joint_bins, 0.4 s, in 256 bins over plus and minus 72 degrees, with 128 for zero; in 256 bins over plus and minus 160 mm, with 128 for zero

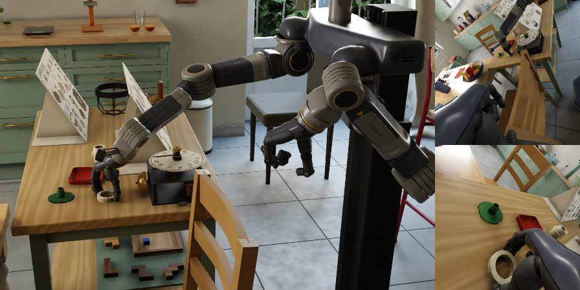R joints -3 77 -98 35 51 -77 99, 670 -90 815, 0 0 -100, 64 -77 0, 56, tips 15 9 125, 24 80 126, 6 80 126, -10 40 66, -21 39 60. L joints 96 76 -45 91 109 -112 -47, 312 448 1086, 0 0 -100, -64 77 0, 26, tips 16 -18 106, 16 -76 107, 6 -43 74, -10 -40 66, -21 -39 60. Torso joints 548. Base. Camera 676 1493 1576, -19 -91 -36, -98 20 1

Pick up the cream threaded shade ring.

128 128 128 128 128 128 128 102 130 145 126 127 120 127 128 123 126 128 128 126 129 128 125 128 128 128 128 128 128 128 69 128 128 128 128 128 128 128 128 128 128 128 128 128 128 128 128 128 128 128
